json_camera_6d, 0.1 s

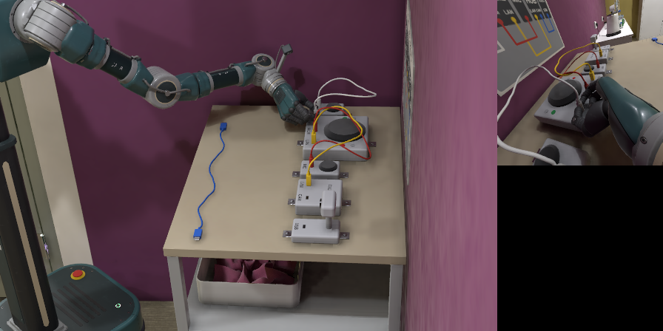R 193 -133 2284, 84 52 13, -15 47 -87, 0, tips 20 36 106, 19 56 108, 7 45 63, -11 43 56, -22 42 51. Base. Camera 1981, -6 -84 -54
{"arm": {"position": [0.193, -0.133, 2.284], "rotation": [0.514, -0.718, -0.470, -0.148, 0.465, -0.873], "gripper": 0.000, "thumb": [0.020, 0.036, 0.106], "index": [0.019, 0.056, 0.108], "middle": [0.007, 0.045, 0.063], "ring": [-0.011, 0.043, 0.056], "little": [-0.022, 0.042, 0.051]}, "base": [0.000, 0.000, 0.000]}

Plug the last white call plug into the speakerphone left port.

{"arm": {"position": [0.191, -0.122, 2.294], "rotation": [0.525, -0.723, -0.448, -0.143, 0.444, -0.884], "gripper": 0.000, "thumb": [0.020, 0.055, 0.095], "index": [0.024, 0.036, 0.092], "middle": [0.007, 0.045, 0.064], "ring": [-0.011, 0.043, 0.056], "little": [-0.022, 0.042, 0.051]}, "base": [0.000, 0.000, 0.001]}
